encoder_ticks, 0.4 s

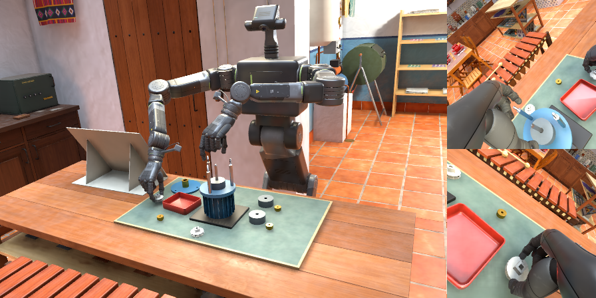R joints 83 48 -114 84 56 -31 60, 568 -273 882, -1 11 -99, 100 4 0, 22, tips 15 21 124, 15 72 125, 6 45 63, -10 42 56, -22 41 52. L joints 91 23 -87 85 69 -62 47, 564 1 1090, -4 -10 -99, -93 38 0, 46, tips 15 -5 124, 15 -88 126, 6 -43 74, -10 -40 66, -22 -39 60. Torso joints 378. Base. Camera 1572 613 1519, -82 -47 -33, -47 88 -7
2995,2595,756,2998,2688,1699,2732,22,15,21,124,15,72,125,6,45,63,-10,42,56,-22,41,52,3085,2309,1056,3017,2835,1343,2582,46,15,-5,124,15,-88,126,6,-43,74,-10,-40,66,-22,-39,60,378,0,0,2048

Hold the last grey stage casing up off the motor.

2969,2585,762,2979,2664,1713,2746,7,16,32,123,16,62,124,6,45,63,-10,42,56,-21,41,51,3085,2308,1056,3016,2835,1343,2582,46,15,-5,124,15,-88,126,6,-43,74,-10,-40,66,-21,-39,59,378,0,0,2048
